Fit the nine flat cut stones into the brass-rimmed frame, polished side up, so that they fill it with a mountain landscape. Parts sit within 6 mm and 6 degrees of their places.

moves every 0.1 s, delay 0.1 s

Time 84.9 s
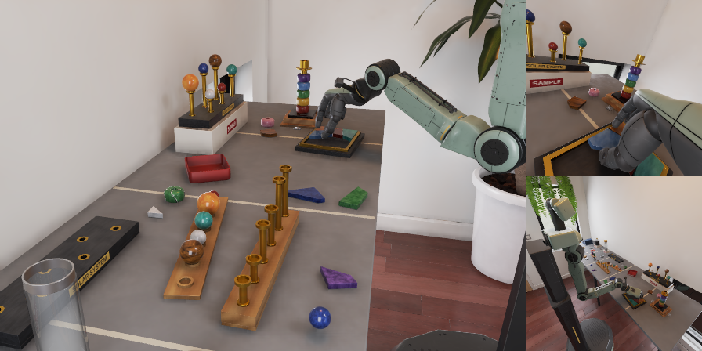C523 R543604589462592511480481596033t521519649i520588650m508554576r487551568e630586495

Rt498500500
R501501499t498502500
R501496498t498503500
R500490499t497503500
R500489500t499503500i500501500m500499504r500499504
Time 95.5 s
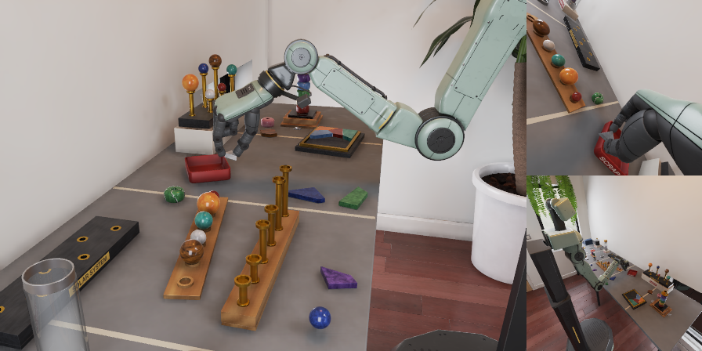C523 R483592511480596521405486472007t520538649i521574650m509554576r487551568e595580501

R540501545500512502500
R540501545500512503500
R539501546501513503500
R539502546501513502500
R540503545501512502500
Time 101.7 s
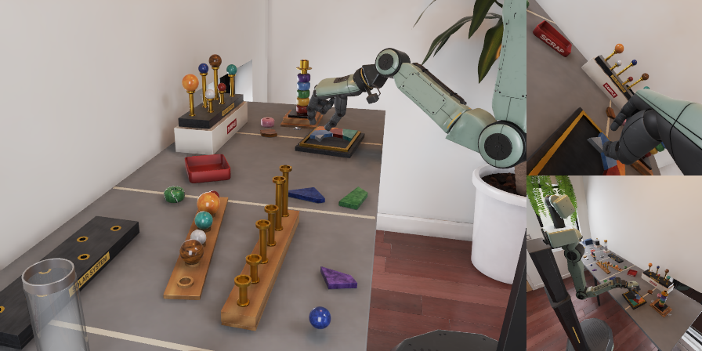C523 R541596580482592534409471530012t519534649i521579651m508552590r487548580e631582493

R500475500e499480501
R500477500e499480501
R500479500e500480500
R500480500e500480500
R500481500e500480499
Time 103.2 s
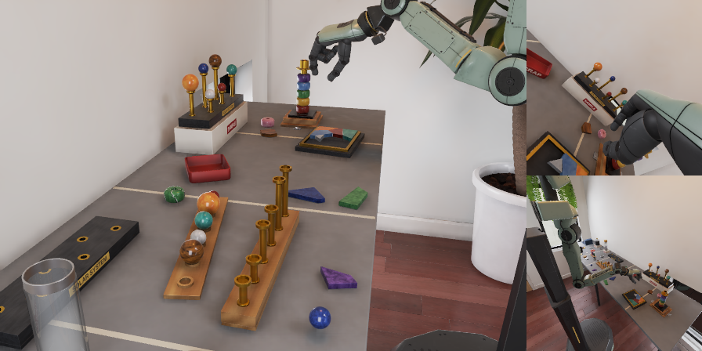C523 R541560580482592534409471530012t519534649i521579651m508552590r487548580e631549494

R500487500e502480498
R500492500e502487498
hold
hold
R495503490501504499500
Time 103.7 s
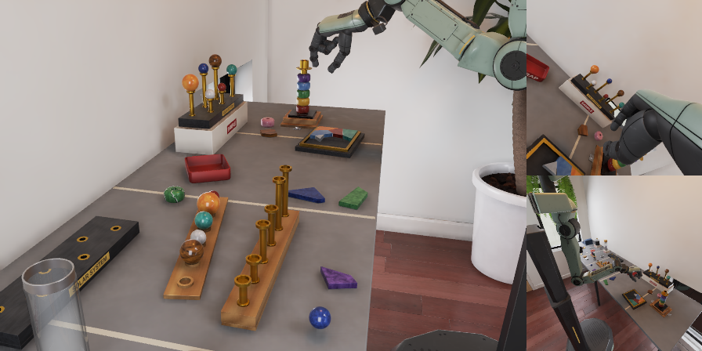C523 R541556580482592534409471530012t519534649i521579651m508552590r487548580e631541493

R489507479503508497500t500497500i499503500
R487508474504510496500t500493500i499506500
R487507474503510496500t500491500i499509499
R488509475503510496500
R489511474503510496500
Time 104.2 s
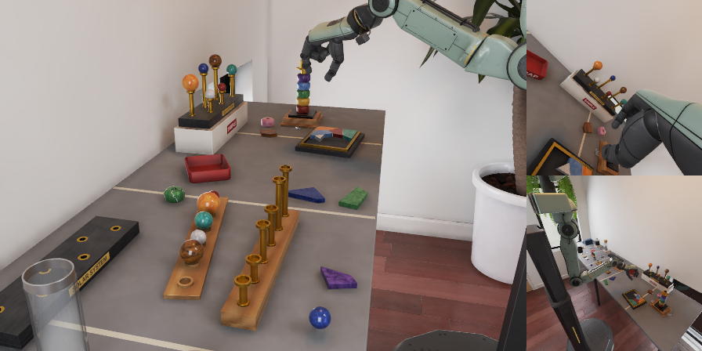C523 R536560568494591541413475543023t519526649i520586650m508552590r487548580e636540492

R492513470503509496500i500501500
R495514467502508495500
R497515464502507495500
R501518460502506495500
R505521457501505494500
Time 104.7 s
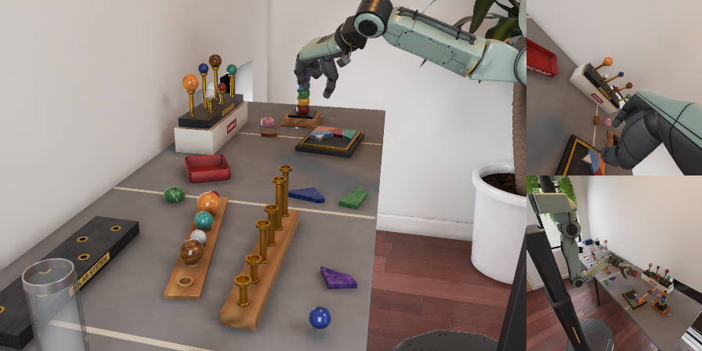C523 R533567550508589546419479555026t519525649i520588650m508552590r487548580e638540495

R507522454500504494500
R508524451500503494500
R510526449499502493500
R512527447498501493500
R513528446497499494500
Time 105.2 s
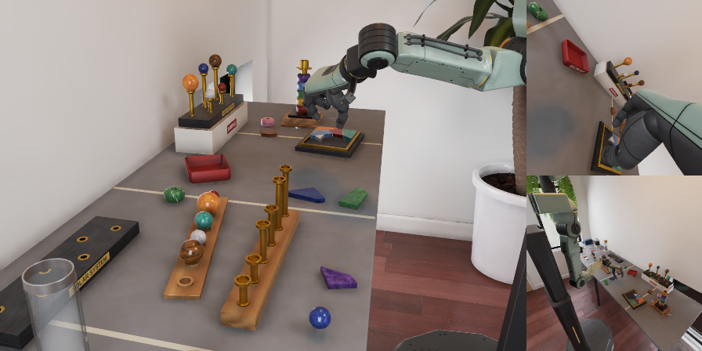C523 R539580523520586547421486560026t519524649i520588650m508552590r487548580e638540499

R514529446496498495500
R514528448495497496500
R513526451495496496500
R511524457495495497500
R509521465494495498500
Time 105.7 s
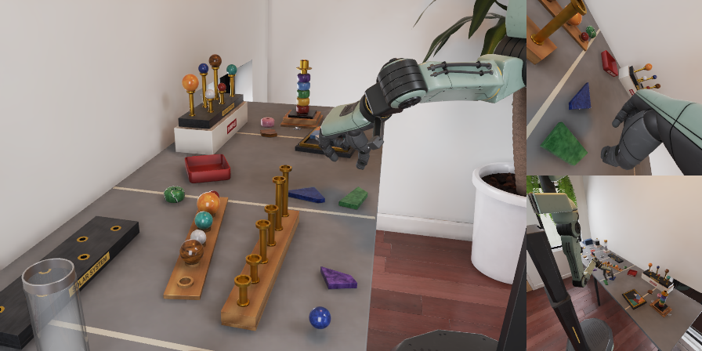C523 R546595495523586545417494555026t519524649i520588650m508552590r487548580e634541501

R507518475495497498500
R504515484496498499500
R502511491
R501505497498499499500
hold
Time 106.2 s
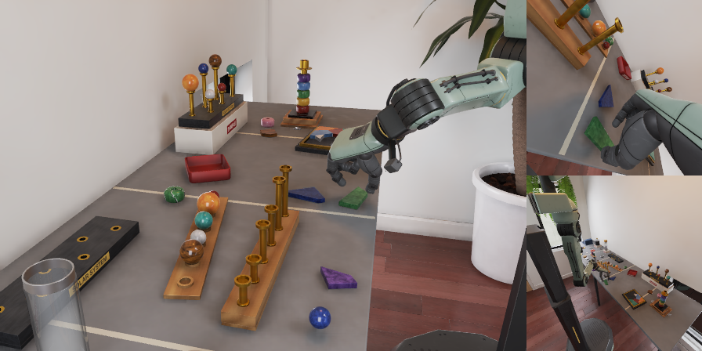C523 R549603484522588541414498551026t519524649i520588650m508552590r487548580e632541501

hold
hold
hold
R500508500500501500500
R500515501
R500514501
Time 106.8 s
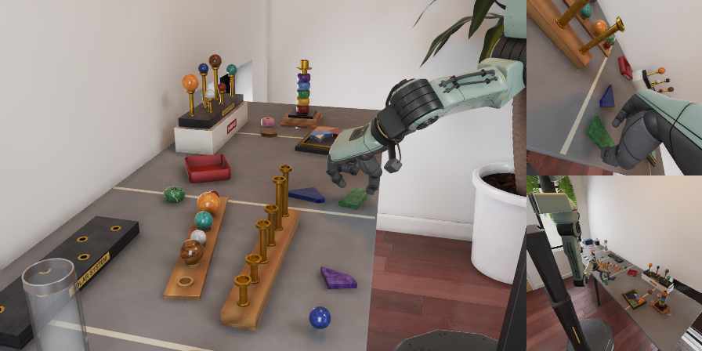C523 R549605485523588541414499551026t519524649i520588650m508552590r487548580e632541501

R500509500
R500505500
hold
hold
hold
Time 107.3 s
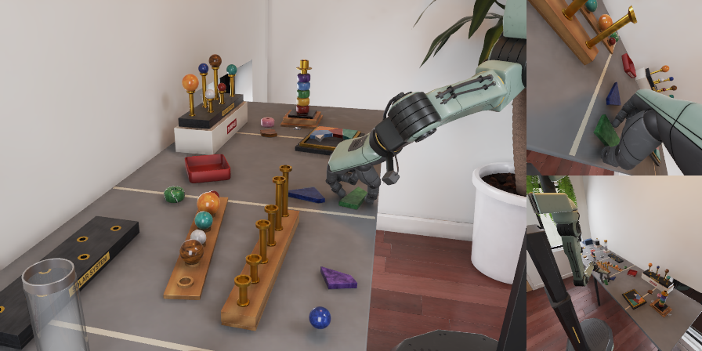C523 R549609485523588540414499551027t519524649i520588650m508552590r487548580e631541500

hold
Rt501505500i500497500
Rt501506500i500494500
Rt501506500i501491500
Rt501506500i500495500
Rt501505500i500499500
Rt501504499i500498499m500500499
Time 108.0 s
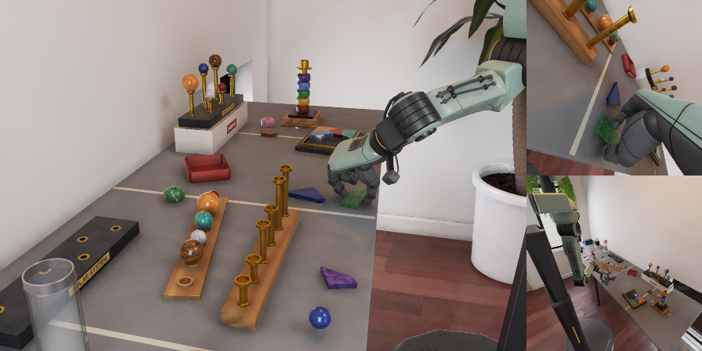C523 R549609485523588540414499551019t519529649i520582650m508552590r487548580e631541500

Rt502507498i501493498m500500497r500500498
Rt502510497i502489497m500499496r500500496
R500500500i501490498m500500496
Rt501507499i500494499m500500496r500500496
Rt501504500i500497500m500500496r500500497
Rm500500496r500500497
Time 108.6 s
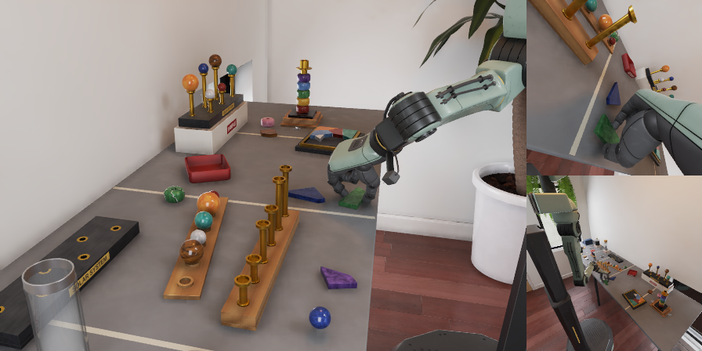C523 R549609485523588540414499551017t519530648i520581650m508552584r487549575e631541500

Rt501503499i501495499r500501498
R500494502m500501498
R500484504500501500500
R499477514500502499500
R498475530500504498500t500505499
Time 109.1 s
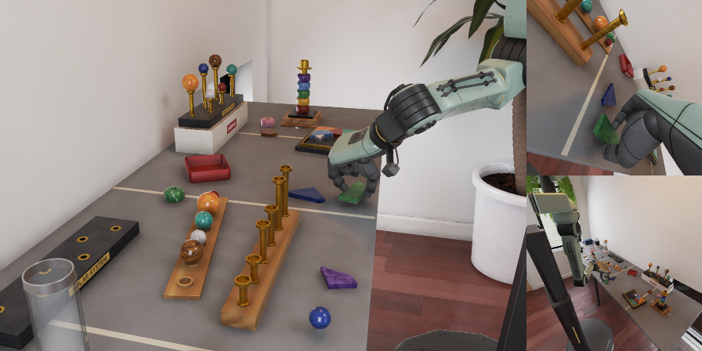C523 R549605486524589540415499552018t520529648i521581650m508553580r487549572e632541501

R498478543501506497500t500506499i500495499r500501499
R497482550501507497500t500507499i501494499m500500499r500501498
R496485553501506498500t500509499i501492499m500501497r500501497
R497489553501504498500t500510498i501491498
R498493553500503497500i501490498m500501497r500501498
